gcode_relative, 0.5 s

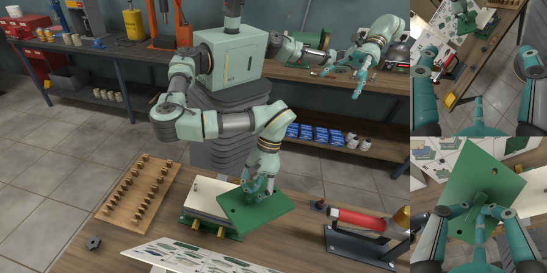R 548 -255 206, 20 -29 -94, -98 5 -22, 11, tips 0 -19 148, 5 8 145, -7 8 144. L 435 218 403, 14 -78 -61, -98 -18 0, 142, tips 0 82 147, 71 -41 147, -71 -41 147. Base. Camera 791 -562 747, -65 37 -66, 50 87 0

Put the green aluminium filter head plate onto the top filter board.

T1 G91 G1 X-54.5 Y-24.9 Z4.0 A-0.2 B0.2 C-20.5 S14.4
T1 M100 (thumb) 0.0 -1.2 1.9
T1 M100 (index) -13.2 6.1 -7.0
T1 M100 (middle) 13.8 6.0 -6.9
T2 G91 G1 X-0.2 Y-0.3 Z0.1
